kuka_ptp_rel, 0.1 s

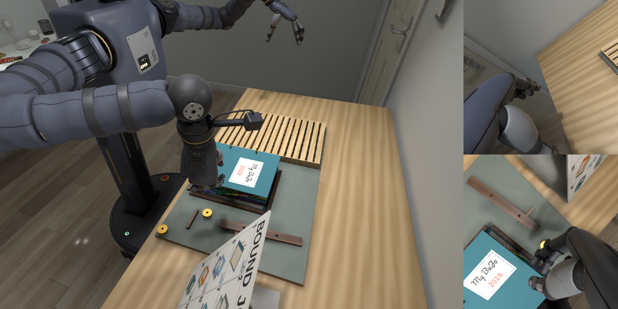R joints 109 72 -106 104 103 -87 119, 474 -325 165, -2 71 -71, 3 -71 -71, 11, tips 15 33 125, 24 62 127, 6 56 124, -10 40 66, -21 38 61. L joints 59 62 -30 116 64 -97 37, 514 325 249, 0 0 -100, -100 0 0, 96, tips 15 12 123, 21 -106 124, 4 -106 125, -12 -107 122, -28 -104 102. Torso joints 636. Base. Camera 634 -723 578, -23 72 -65, 96 29 -2

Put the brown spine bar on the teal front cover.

R: GRIP(53.8)
R: SET_thumb({thumb_x 0.4, thumb_y -13.0, thumb_z -1.4})
R: SET_index({index_x -2.5, index_y 11.9, index_z -1.9})
R: SET_middle({middle_x 0.7, middle_y -1.6, middle_z -16.6})
